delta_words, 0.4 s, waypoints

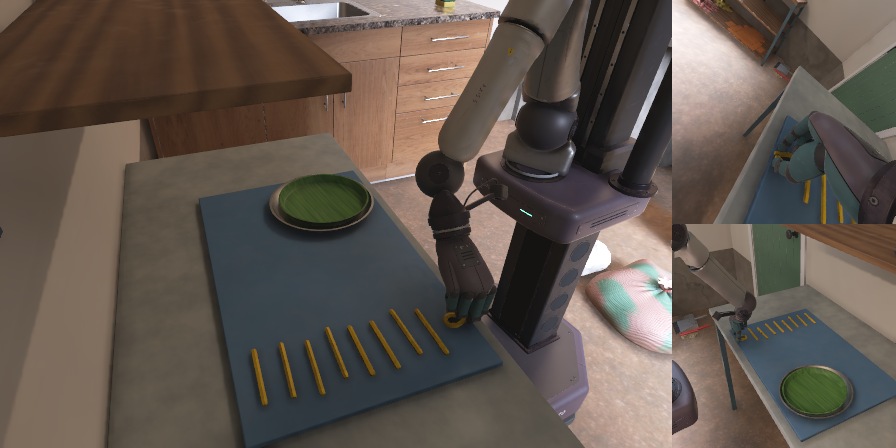R 216 559 513, 1 100 0, 33 0 -94, 4, tips 15 32 124, 16 59 126, 7 44 73, -10 41 64, -22 40 58. Base. Camera 586, 0 59 81, 100 1 0

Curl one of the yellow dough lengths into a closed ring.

R left 5 near 1 tipaway 0 close 2t500501500i500499500m500500501r500500500l500500500 B500500500
